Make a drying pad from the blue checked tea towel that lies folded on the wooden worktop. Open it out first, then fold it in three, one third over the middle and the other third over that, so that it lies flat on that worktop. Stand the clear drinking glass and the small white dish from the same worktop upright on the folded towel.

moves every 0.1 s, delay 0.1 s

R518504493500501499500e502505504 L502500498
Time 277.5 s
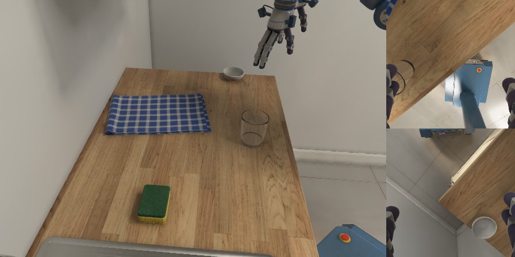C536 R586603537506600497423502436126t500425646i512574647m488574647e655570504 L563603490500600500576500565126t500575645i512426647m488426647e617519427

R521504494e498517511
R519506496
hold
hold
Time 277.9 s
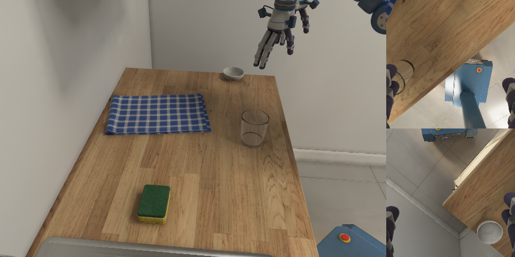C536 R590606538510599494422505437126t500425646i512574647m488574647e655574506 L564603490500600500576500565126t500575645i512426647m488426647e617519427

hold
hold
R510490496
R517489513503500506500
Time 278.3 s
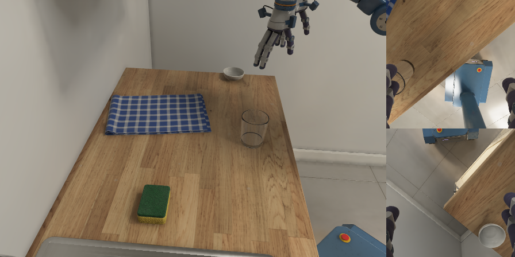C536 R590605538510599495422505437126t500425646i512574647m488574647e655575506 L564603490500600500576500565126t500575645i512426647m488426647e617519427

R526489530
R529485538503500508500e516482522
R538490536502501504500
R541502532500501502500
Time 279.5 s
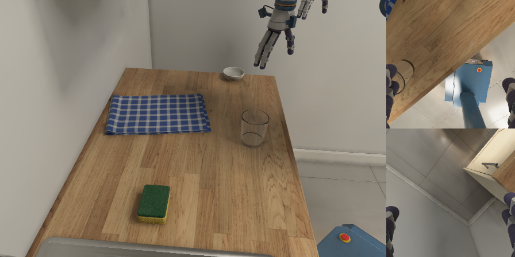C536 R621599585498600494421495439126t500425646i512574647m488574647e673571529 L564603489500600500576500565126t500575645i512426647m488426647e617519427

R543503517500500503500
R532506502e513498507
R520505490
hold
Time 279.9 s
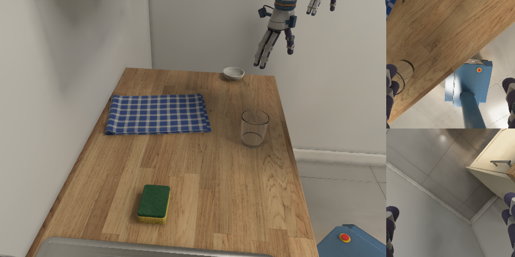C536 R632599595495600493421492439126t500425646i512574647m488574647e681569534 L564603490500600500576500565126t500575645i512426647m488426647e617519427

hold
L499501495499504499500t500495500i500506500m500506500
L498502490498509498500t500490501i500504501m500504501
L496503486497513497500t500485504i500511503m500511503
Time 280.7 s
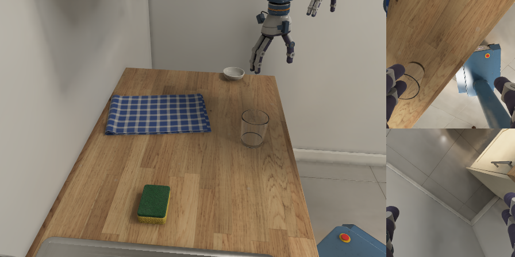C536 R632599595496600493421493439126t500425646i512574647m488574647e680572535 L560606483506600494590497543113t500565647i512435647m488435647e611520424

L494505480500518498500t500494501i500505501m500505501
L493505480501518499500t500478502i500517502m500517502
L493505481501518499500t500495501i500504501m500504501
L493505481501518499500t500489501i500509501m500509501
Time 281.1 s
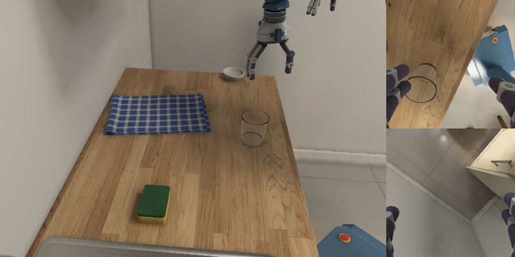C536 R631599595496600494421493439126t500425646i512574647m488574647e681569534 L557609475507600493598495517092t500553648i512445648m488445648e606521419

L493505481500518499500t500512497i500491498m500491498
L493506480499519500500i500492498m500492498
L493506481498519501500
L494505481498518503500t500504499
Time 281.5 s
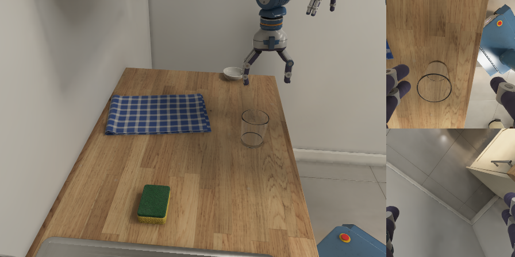C536 R631599595496600493421493439126t500425646i512574647m488574647e681568534 L554611468506599491599494490105t500562646i512439647m488439647e602521412

L494505481497517503500
L494505481497518503500
L494505481498518503500
L494505481499517504500
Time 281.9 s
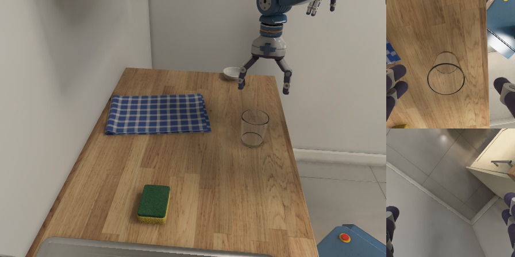C536 R631599595496600493421493439126t500425646i512574647m488574647e681568534 L551614461499599487593496464109t500564645i512437647m488437647e601521407

L495504482499516503500
L496503484499513502500
L497502487500510502500
L498501492
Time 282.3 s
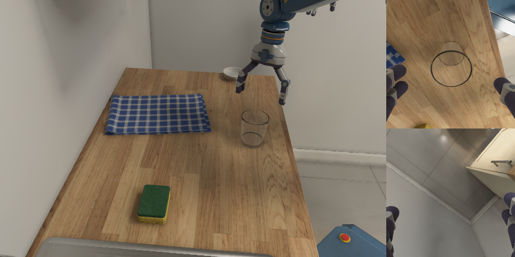C536 R631599595496600493421493439126t500425646i512574647m488574647e681568534 L548616455492599488584499445109t500564645i512437647m488437647e599522400

hold
L501499497
hold
hold
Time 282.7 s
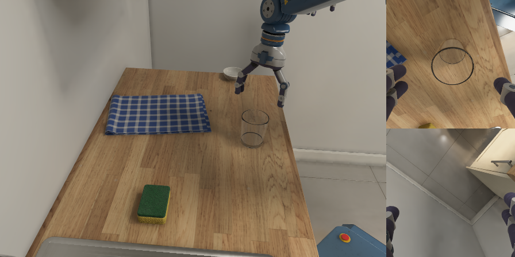C536 R631599595496600493421493439126t500425646i512574647m488574647e681568534 L548616454491599488582500443109t500564645i512437647m488437647e598522398

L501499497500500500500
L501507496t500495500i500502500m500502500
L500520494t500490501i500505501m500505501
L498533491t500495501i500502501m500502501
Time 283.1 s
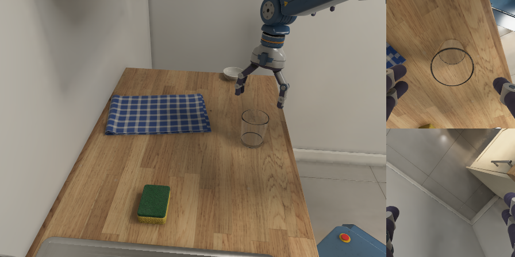C536 R631599595496600493421493439126t500425646i512574647m488574647e681568534 L548618454491599488582500443106t500561645i512438647m488438647e598523398

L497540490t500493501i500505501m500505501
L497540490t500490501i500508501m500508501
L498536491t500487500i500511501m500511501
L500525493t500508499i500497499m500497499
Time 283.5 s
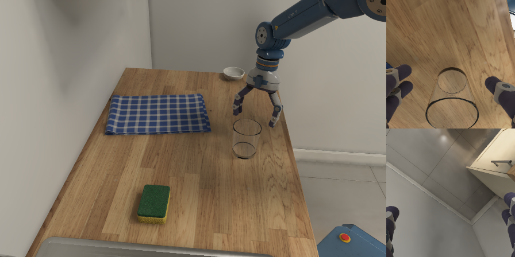C536 R631599595496600493421493439126t500425646i512574647m488574647e681568534 L546634452492599488582500443088t500551647i512445648m488445648e590528398

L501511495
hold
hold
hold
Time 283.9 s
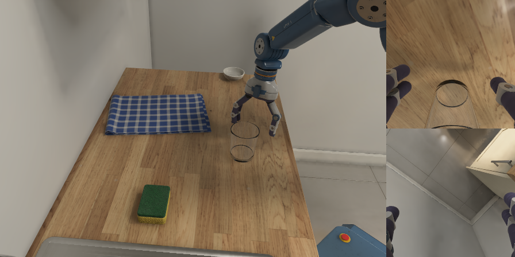C536 R631599595496600493421493439126t500425646i512574647m488574647e681568534 L546639451491599488582500443102t500560646i512441647m488441647e586531399

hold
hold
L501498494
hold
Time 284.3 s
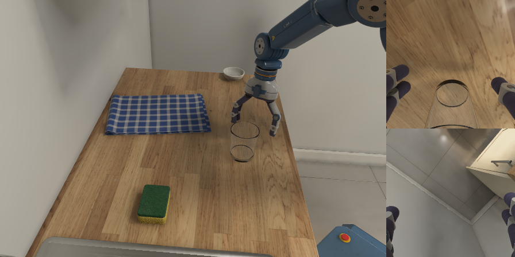C536 R631599595496600493421493439126t500425646i512574647m488574647e681568534 L546639451491599488582500443103t500561646i512441647m488441647e586531399

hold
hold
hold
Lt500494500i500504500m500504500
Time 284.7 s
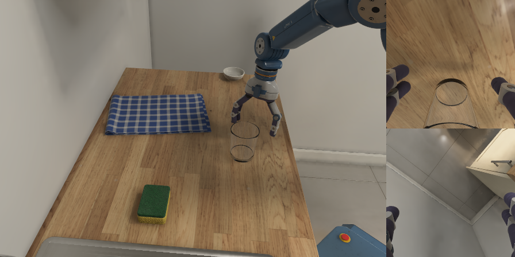C536 R631599595496600493421493439126t500425646i512574647m488574647e681568534 L546639451491599488582500443103t500561646i512441647m488441647e586531398

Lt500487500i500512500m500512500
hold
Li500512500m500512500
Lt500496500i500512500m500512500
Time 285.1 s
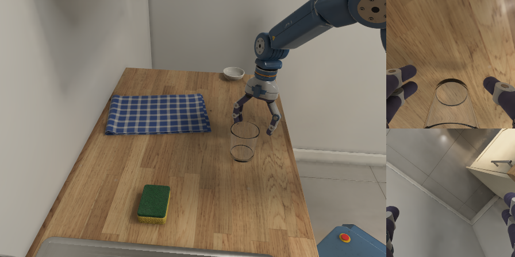C536 R631599595496600493421493439126t500425646i512574647m488574647e681568534 L546639451491599488582500443081t500549646i512451647m488451647e586531398

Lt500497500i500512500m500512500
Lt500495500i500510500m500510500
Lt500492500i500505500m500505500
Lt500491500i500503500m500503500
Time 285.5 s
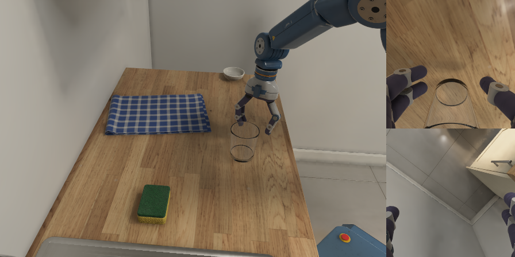C536 R631599595496600493421493439126t500425646i512574647m488574647e681568534 L546639451491599488582500443064t500545646i512464647m488464647e586531398

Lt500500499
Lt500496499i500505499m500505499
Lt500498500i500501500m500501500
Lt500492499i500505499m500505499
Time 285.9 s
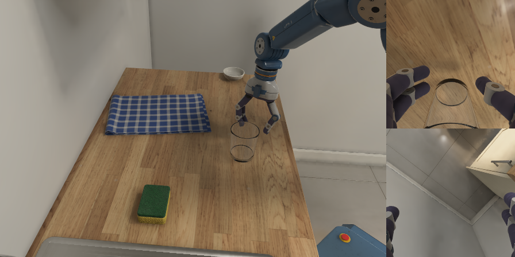C536 R631599595496600493421493439126t500425646i512574647m488574647e681568534 L546639451491599488582500443055t500539645i512467646m488467646e586531398

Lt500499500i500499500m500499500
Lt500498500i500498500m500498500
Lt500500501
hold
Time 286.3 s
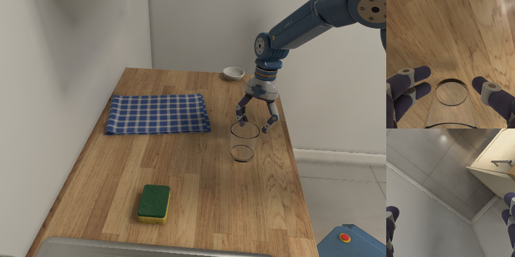C536 R631599595496600493421493439126t500425646i512574647m488574647e681568534 L546639451491599488582500443051t500536645i512467646m488467646e586531398

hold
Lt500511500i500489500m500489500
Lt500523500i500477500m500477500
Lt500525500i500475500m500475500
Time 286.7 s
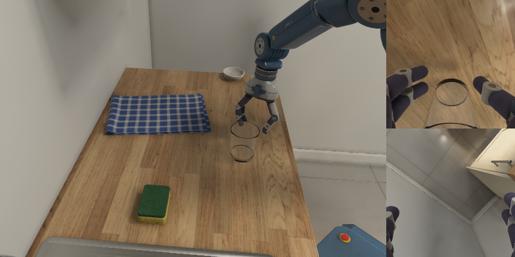C536 R631599595496600493421493439126t500425646i512574647m488574647e681568534 L546639451491599488582500443062t500541646i512461647m488461647e586531398

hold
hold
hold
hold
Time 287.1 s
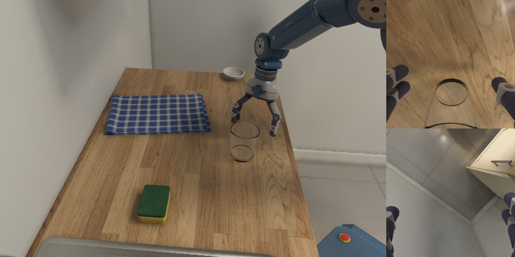C536 R631599595496600493421493439126t500425646i512574647m488574647e681568534 L546639451491599488582500443104t500561646i512440647m488440647e586531398

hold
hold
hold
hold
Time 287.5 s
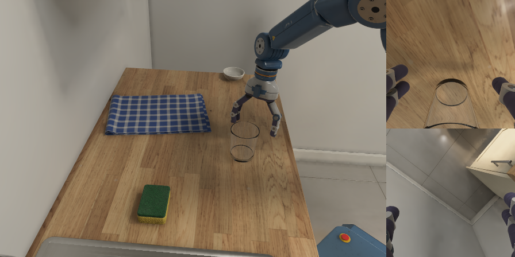C536 R631599595496600493421493439126t500425646i512574647m488574647e681568534 L546639451491599488582500443105t500562646i512439647m488439647e586531398

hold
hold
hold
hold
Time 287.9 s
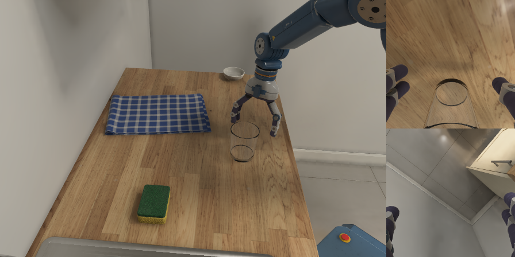C536 R631599595496600493421493439126t500425646i512574647m488574647e681568534 L546639451491599488582500443105t500562646i512439647m488439647e586531398

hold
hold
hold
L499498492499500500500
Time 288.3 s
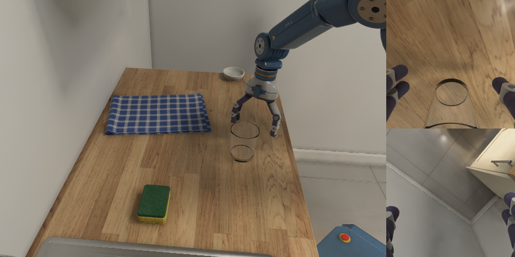C536 R631599595496600493421493439126t500425646i512574647m488574647e681568534 L546639451491599488582500443105t500562646i512439647m488439647e586531398

L495498485498500501500
L492499479497499502500
L490500475497499502500
L490499475497499502500
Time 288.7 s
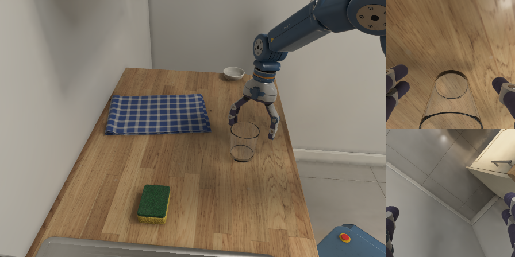C536 R631599595496600493421493439126t500425646i512574647m488574647e681568534 L543639446490598485582500443105t500562646i512439647m488439647e585533394

L490498475496500502500
L490499475496500502500
L491499476496499502500
L493499479
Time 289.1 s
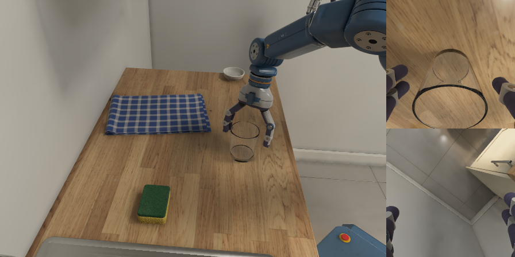C536 R631599595496600493421493439126t500425646i512574647m488574647e681568534 L538639438487597482582500443105t500562646i512439647m488439647e581538384

hold
L500498492499500500500
L502498495
hold
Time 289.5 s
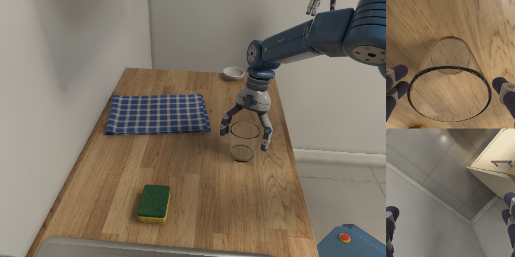C536 R631599595496600493421493439126t500425646i512574647m488574647e681568534 L536639434486597480582500443105t500562646i512439647m488439647e580542379

hold
hold
hold
hold
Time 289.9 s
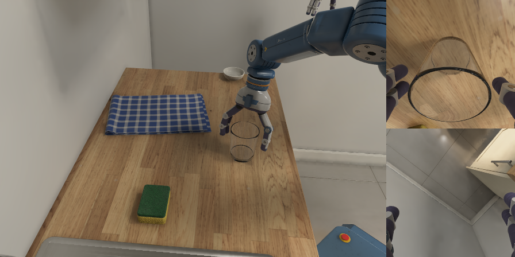C536 R631599595496600493421493439126t500425646i512574647m488574647e681568534 L536639434486597480582500443105t500562646i512439647m488439647e580541380

hold
Lt500489500i500511500m500511500
L502500495t500488500i500512500m500512500
Lt500489500i500512500m500512500
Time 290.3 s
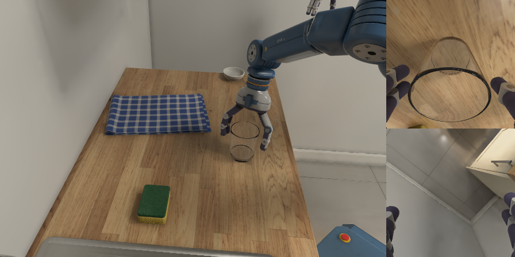C536 R631599595496600493421493439126t500425646i512574647m488574647e681568534 L536639434486597480582500443095t500557646i512445647m488445647e580541380

Li500512500m500512500
Lt500496500i500512500m500512500
Lt500496500i500512500m500512500
Lt500493500i500499500m500505500
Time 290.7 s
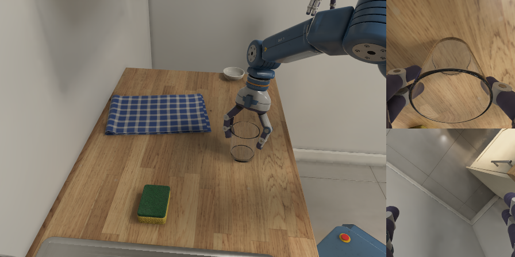C536 R631599595496600493421493439126t500425646i512574647m488574647e681568534 L536639435486597480582500443073t500549646i512458647m488459647e580541380

Lt500503500i500501500m500501500
Lt500497500i500504500m500503500
Lt500491499i500510499m500508499
Lt500486499i500512499m500512499
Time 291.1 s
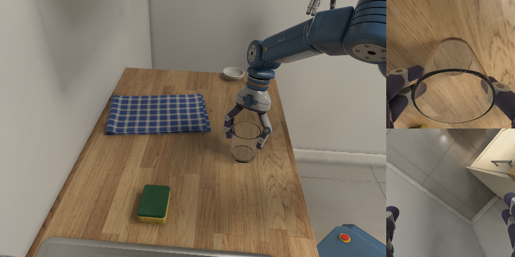C536 R631599595496600493421493439126t500425646i512574647m488574647e681568534 L536639435486597480582500443071t500548646i512459647m488461647e580541380

hold
Lt500485499i500514498m500513498
hold
hold
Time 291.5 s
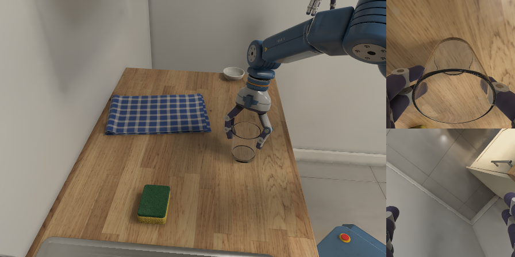C536 R631599595496600493421493439126t500425646i512574647m488574647e681568534 L537639435486597480582500443068t500547646i512461647m488463647e580541380

L503484496
L504471501500502500500
L508471516500508500500
L513480532500514500500
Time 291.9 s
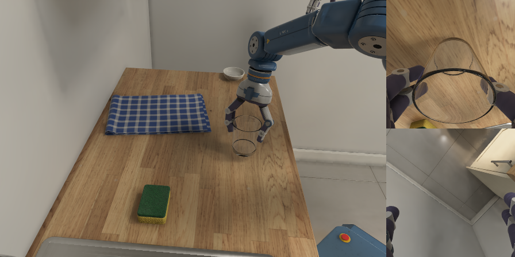C536 R631599595496600493421493439126t500425646i512574647m488574647e681568534 L537632436485597480581500441068t500547646i512461647m488463647e582538380

L516489542500518500500
L516496544500519500500
L516499544500519500500
L515499543501519500500
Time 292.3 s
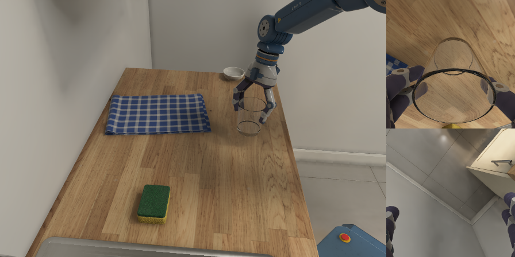C536 R631599596496600493421493439126t500425646i512574647m488574647e681568534 L542629454481597483564499423068t500547646i512461647m488463647e593526401

L516498543501519500500
L516499544501519500500
L516499545501519499500
L516499545501519499500
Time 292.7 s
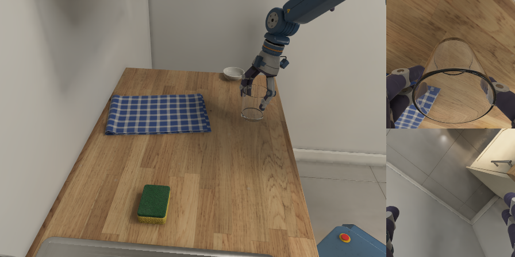C536 R631599595496600494421493439126t500425646i512574647m488574647e681568534 L548629473477597489541499409068t500547646i512461647m488463647e605523423

L516499545501519499500
L516498544501519500500
L516498544501520500500
L516498544501520499500
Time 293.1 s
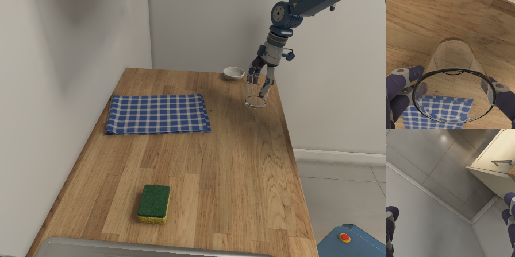C536 R631599595496600494421493439126t500425646i512574647m488574647e681568534 L554629492475597495516499401068t500547646i512461647m488463647e615526438

L516499544501519499500
L516499544501519499500
L517498545501519499500
L517498542501518499500
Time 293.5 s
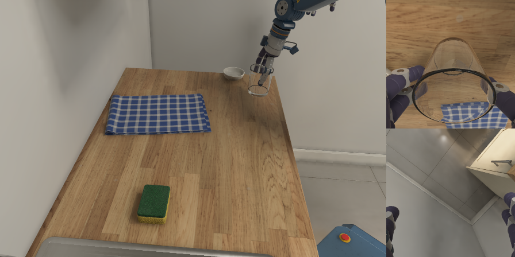C536 R631599595496600493421493439126t500425646i512574647m488574647e681568534 L559629511475597502489499401068t500547646i512461647m488463647e621531449

L512498529501513500500
L506498512501507500500
hold
L502498497
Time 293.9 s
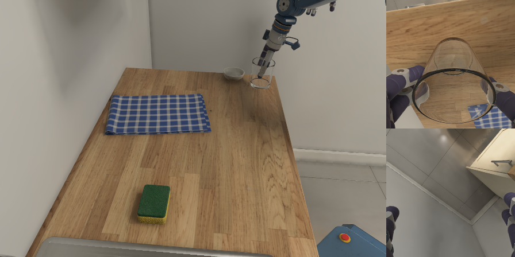C536 R631599595496600493421493439126t500425646i512574647m488574647e681568534 L563629522476597506474499404068t500547646i512461647m488463647e623536455

hold
hold
hold
hold
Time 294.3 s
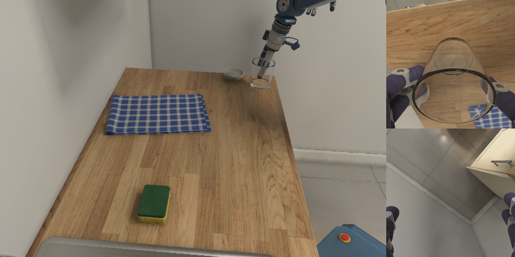C536 R631599595496600493421493439126t500425646i512574647m488574647e681568534 L562629522476597507474500404068t500547646i512461647m488463647e623536455

L503498498
hold
L504497498
hold
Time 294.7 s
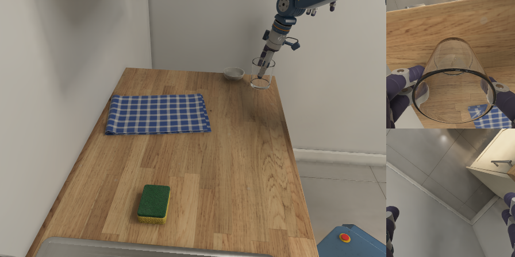C536 R631599595496600493421493439126t500425646i512574647m488574647e681568534 L562629522476597507474500404068t500547646i512461647m488463647e623536455

hold
hold
L502498501500505500500
L503498503500510500500
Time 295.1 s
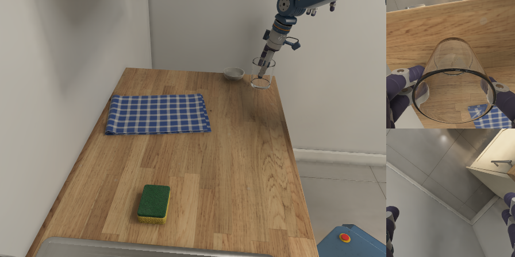C536 R631599595496600493421493439126t500425646i512574647m488574647e681568534 L563629522476597507473500404068t500547646i512461647m488463647e623535455

L503498505500514500500
L504499506500516500500
L503499507500518500500
L503498507501519500500
